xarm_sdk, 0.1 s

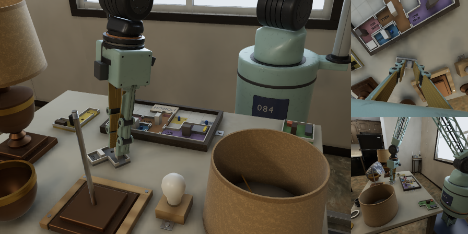R 646 -327 52, 14 -10 -98, 58 81 0, 30. Camera 1207 38 492, -81 -31 -50, -34 94 -3
arm.set_servo_cartesian([646.5, -327.3, 51.6, -179.9, 10.2, 144.5])
arm.set_gripper_position(146)

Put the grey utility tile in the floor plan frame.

arm.set_servo_cartesian([646.5, -327.5, 48.9, -180.4, 10.3, 144.4])
arm.set_gripper_position(1)
